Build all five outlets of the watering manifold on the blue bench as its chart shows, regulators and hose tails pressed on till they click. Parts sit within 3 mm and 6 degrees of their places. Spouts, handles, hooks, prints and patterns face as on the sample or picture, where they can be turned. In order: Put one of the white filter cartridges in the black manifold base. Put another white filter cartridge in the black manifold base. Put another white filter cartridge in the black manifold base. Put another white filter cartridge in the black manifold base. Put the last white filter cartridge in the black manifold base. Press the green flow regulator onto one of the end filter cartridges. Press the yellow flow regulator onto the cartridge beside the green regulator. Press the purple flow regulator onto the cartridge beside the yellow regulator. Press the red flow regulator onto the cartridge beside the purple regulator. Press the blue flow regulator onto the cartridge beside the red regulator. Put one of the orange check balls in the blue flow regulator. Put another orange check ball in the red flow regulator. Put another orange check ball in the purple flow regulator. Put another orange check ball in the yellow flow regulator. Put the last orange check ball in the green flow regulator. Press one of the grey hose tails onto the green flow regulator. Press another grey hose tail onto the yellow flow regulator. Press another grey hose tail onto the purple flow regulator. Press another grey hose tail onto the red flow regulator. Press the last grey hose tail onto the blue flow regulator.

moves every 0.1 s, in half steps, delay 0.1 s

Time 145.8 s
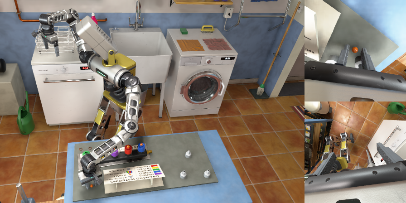C540 R357726626500600500425500567110e377692692 L443824447500600500414500449032e490765502

hold
L500500500500500500479
hold
hold
hold
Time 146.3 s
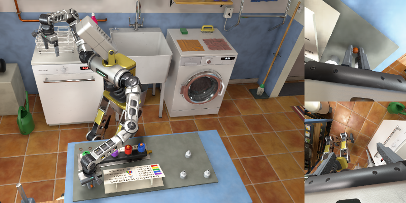C540 R357726626500600500425500567110e377692692 L443824447500600500414500449015e490765502

L500494500
L500474502500500500495
L499448504500500500504
L494428517
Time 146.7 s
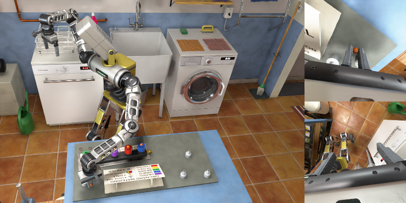C540 R357726626500600500425500567110e377692692 L443818448500600500414500449015e491763501

L487422536
L482426553
L478436568
L475448578
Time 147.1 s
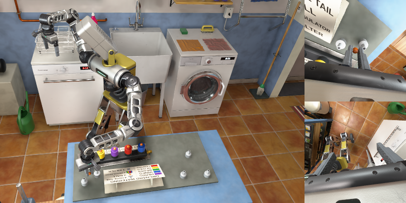C540 R357726626500600500425500567110e377692692 L439802459500600499414499449015e497759501

L472456583
L470466585e508490499
L472474585e506482497
L478494572e506484497
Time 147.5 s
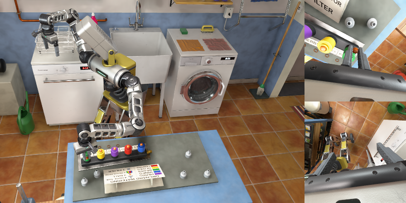C540 R357726626500600500425500567110e377692692 L433794477500600499414499449015e499757501

L483512551e502498500
L490514528e498504500
hold
hold
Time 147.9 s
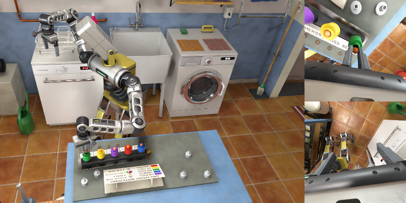C540 R357726626500600500425500567110e377692692 L431796484500600500414500449015e500757501

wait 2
L500508498
L498516498
L500516500
L500510500
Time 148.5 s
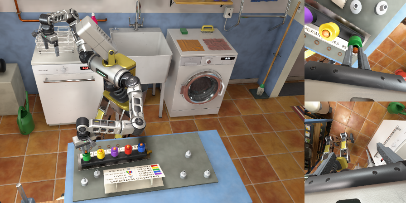C540 R357726626500600500425500567110e377692692 L431798484500600500414500449015e500757501

hold
hold
hold
L500500500500500500515
hold
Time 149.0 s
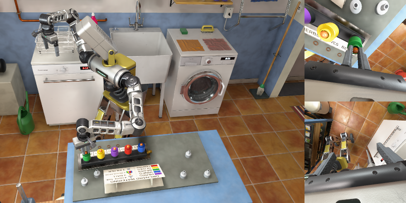C540 R357726626500600500425500567110e377692692 L431799484500600500414500449015e500758501

hold
hold
L499490496
L501470490500502500500
